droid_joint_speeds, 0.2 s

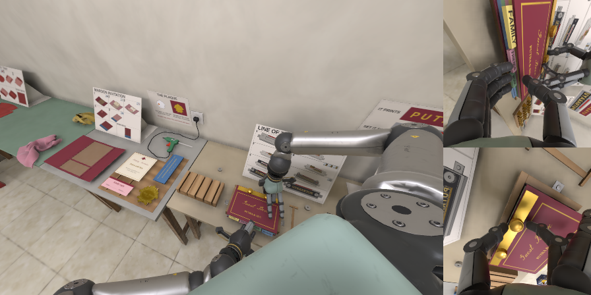R joints 59 77 -86 121 -71 -17 -32, 335 -374 79, -6 2 -100, -95 30 6, 30, tips 0 -25 145, 23 103 129, 0 23 147, -23 96 135. L joints 34 12 -113 108 28 -48 -147, 258 -231 67, 37 -72 -58, 26 -52 81, 16, tips 0 18 144, 23 -16 147, 0 -16 147, -23 -16 146. Torso joints 829. Base. Head -26 46. Camera 126 -38 756, 62 -30 -72, -44 -90 0

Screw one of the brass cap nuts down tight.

[0.00, -0.02, 0.00, 0.01, -0.04, -0.06, 0.07, 0.78, 0.000, 0.000, 0.000, 0.000, 0.000, 0.000, 0.000, -0.011, 0.000, 0.000, 0.015, -0.012, 0.00, 0.00, 0.00, 0.00, 0.00, 0.00, 0.00, 0.87, 0.000, 0.000, 0.000, 0.000, 0.000, 0.000, 0.000, 0.000, 0.000, 0.000, 0.000, 0.000, 0.000, 0.000, 0.000, 0.00, 0.00, 0.00]
